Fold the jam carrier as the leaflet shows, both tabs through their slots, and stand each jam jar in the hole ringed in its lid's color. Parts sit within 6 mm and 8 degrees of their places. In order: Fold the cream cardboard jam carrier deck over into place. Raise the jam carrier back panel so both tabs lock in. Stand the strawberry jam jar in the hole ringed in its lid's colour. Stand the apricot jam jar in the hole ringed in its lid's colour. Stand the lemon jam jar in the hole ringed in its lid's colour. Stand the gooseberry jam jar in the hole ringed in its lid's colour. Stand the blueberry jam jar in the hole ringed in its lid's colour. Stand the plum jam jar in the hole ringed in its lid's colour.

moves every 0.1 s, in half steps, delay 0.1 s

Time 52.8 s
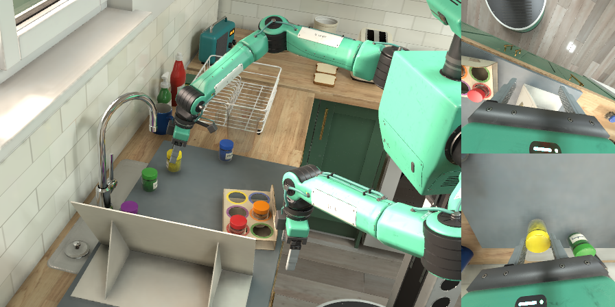C533 R476746613480598500500500400047e551654671 L555728491500600500501500400090e608646418

R568456449
R576468441
R581476438
R581476438e493478484
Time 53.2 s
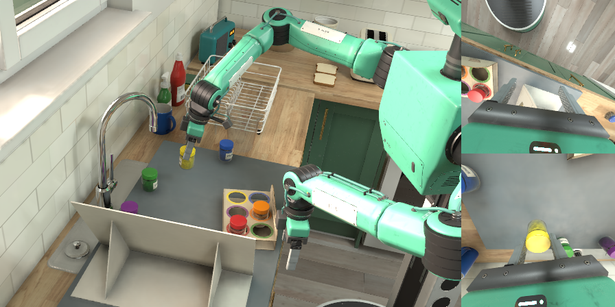C533 R488737603479598500500500400047e553648673 L555728491500600500501500400090e608646418

R581476438
R581474438
R583476438
R581476438
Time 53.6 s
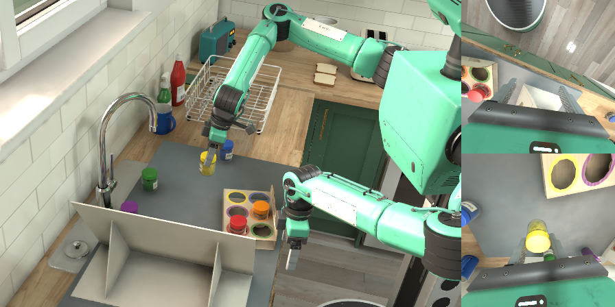C533 R505732590479598500500500400047e551644670 L555728491500600500501500400090e608646418

R581478440
R576482441
R561506454e482498459
R541532470e483512464
